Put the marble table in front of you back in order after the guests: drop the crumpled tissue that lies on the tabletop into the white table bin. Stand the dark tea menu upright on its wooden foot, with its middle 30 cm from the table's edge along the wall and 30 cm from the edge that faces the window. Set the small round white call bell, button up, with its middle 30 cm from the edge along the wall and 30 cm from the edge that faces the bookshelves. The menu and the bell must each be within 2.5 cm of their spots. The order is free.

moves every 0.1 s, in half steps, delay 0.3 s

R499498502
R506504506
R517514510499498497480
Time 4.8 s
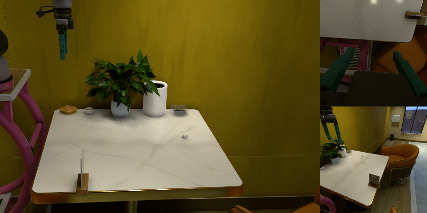C522 R412599604500600500513500401080e330489626

R540530518501496494500
R566546526501492491500
R582558533502492489500
R587562536502492489500
R587562536503492488500
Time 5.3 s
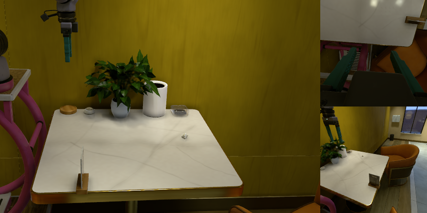C522 R420605607503600500516500401060e338489625

R591564538503490488500
R589562537503490488500
R590564536503492488500
R589562537503492488500
R591562538503490488500
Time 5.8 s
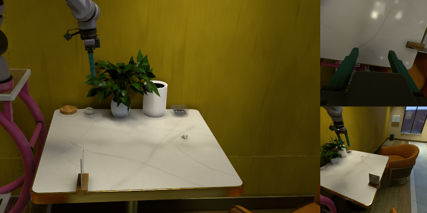C522 R441620615511599503523500403060e358493623

R589562537504490489500
R589562537504492489500
R588562535503492488500
R589562537503490488500
R589562537504490489500
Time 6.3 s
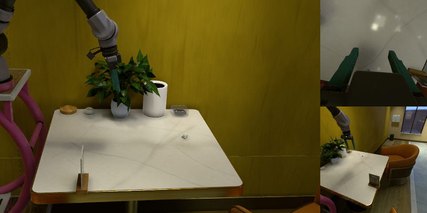C522 R464637624519598507531500405060e381504622

R590560536504492489500
R589560537505492487500
R589562537505492487500
R589562537504490489500
R589560537504490489500
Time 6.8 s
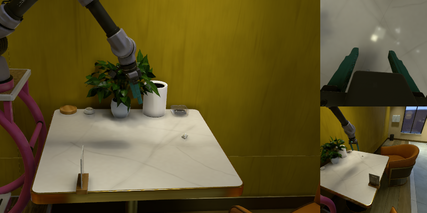C522 R487654634527595511538500407060e402520621

R587560536504492489500
R587560536504492489500
R589560537504490489500
R589560537507490488500
R587560536506492490500
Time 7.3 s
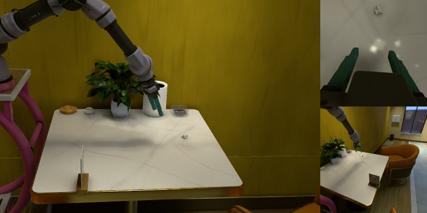C522 R510671643535592518545500411060e419541620

R584558534506492490500
R570546531503492490500
R551532520502496492500
R530514512503498495500
R511504504
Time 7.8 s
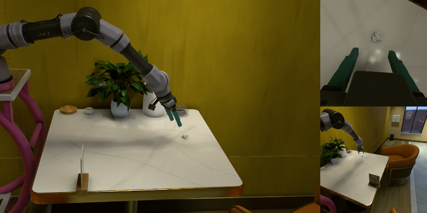C522 R533687653540588525552501415060e431568621

hold
hold
R497496501
hold
hold
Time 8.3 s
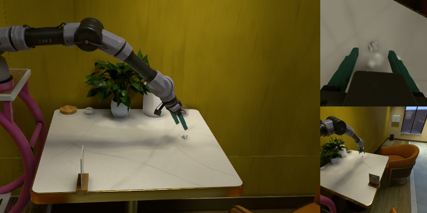C522 R538691655542587527554500416060e434579622

R496494502
hold
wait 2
R502508504
R509522505
R513542510
